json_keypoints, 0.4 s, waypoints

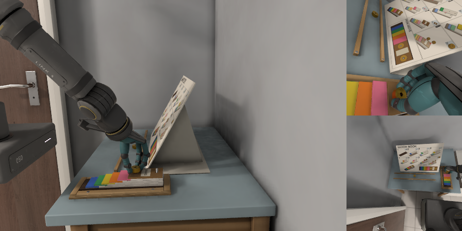R 450 -13 836, 0 0 -100, 66 75 0, 18, tips 13 23 105, 20 52 105, 5 53 105. Base. Camera 533 -649 1101, 3 98 -20, 100 -4 -3
{"arm": {"points": [450.5, -13.6, 956.5, 437.9, -27.4, 836.5, 462.6, 0.8, 836.5], "thumb": [13.0, 22.6, 104.5], "index": [19.9, 52.1, 105.2], "middle": [4.6, 53.4, 104.9]}, "base": [0.0, 0.0, 0.000]}

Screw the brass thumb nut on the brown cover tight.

{"arm": {"points": [451.1, -15.1, 956.2, 440.7, -12.8, 836.2, 462.8, -17.1, 836.3], "thumb": [13.8, 37.7, 100.3], "index": [18.5, 44.1, 102.5], "middle": [4.5, 46.6, 102.2]}, "base": [0.1, 0.1, 0.000]}
